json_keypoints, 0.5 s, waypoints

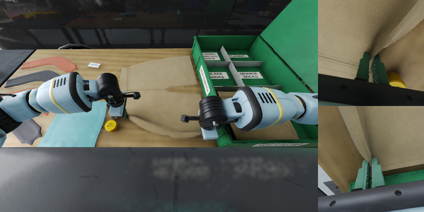R 335 -204 16, 1 -21 -98, 100 2 0, 6. L 427 172 15, 0 -1 -100, -100 -1 0, 8. Base. Head 0 58. Camera 163 0 518, 53 0 -85, 0 -100 0
{"right": {"points": [334.0, -179.1, 133.2, 321.8, -204.3, 15.8, 347.4, -203.9, 15.9]}, "left": {"points": [426.4, 172.6, 134.9, 412.5, 171.5, 14.9, 440.7, 171.9, 14.9]}, "base": [0.0, 0.0, 0.000], "head": [0.002, 1.010]}

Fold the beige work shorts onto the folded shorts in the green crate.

{"right": {"points": [338.6, -178.9, 131.1, 328.9, -204.9, 13.9, 348.9, -204.5, 13.9]}, "left": {"points": [432.5, 172.2, 132.9, 418.7, 171.5, 12.9, 446.5, 171.9, 12.9]}, "base": [0.2, 0.0, 0.000]}
